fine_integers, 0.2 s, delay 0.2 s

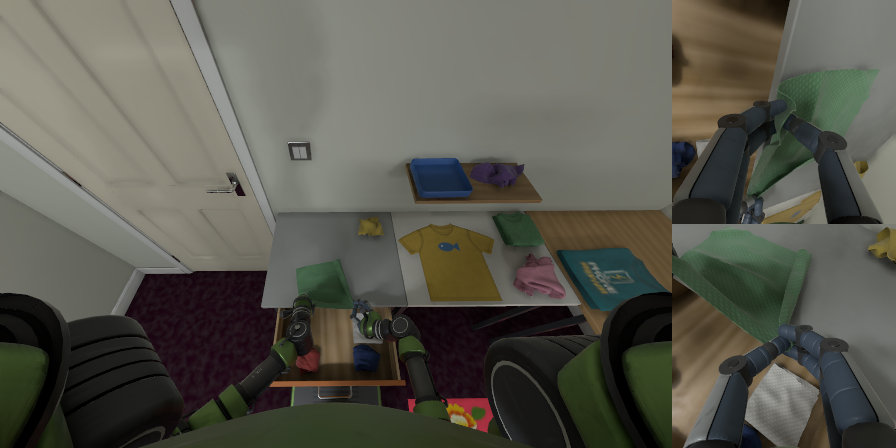R 347 -81 841, 71 36 -61, 58 -78 22, 0, tips 0 -1 143, 12 3 146, -12 4 145. L 357 109 837, 38 -4 -93, 91 18 36, 0, tips 0 0 144, 12 -5 147, -12 -4 147. Base. Head 0 55. Camera 103 0 1758, 57 0 -82, 0 -100 0
34675,-8114,84072,-25601,-10005,-13412,0,0,-56,14317,1152,268,14576,-1151,357,14540,35668,10876,83708,18044,21425,3034,0,0,10,14418,1152,-538,14710,-1151,-441,14661,0,0,0,-15,9593

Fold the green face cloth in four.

34129,-7909,83147,-25667,-10086,-13393,2116,0,-2257,14491,1152,2112,14647,-1152,2279,14619,35659,10867,83731,18060,21413,3033,0,0,-2770,12438,1151,2063,13192,-1152,1980,13252,-10,1,0,-18,9594
